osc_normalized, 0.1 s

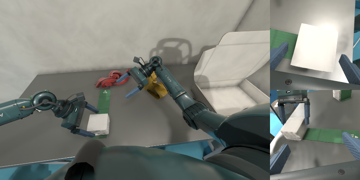R 502 -100 916, -13 90 -42, 99 14 -1, 110. L 393 70 857, -14 -55 -82, -97 24 1, 108. Base. Camera 105 -26 1315, 65 -23 -72, -33 -94 0

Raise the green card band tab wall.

[0.000, 0.000, 0.000, 0.000, 0.000, 0.000, -1.00, 0.040, 0.051, 0.057, -0.007, 0.001, 0.057, -0.96, 0.000, 0.000, 0.000]
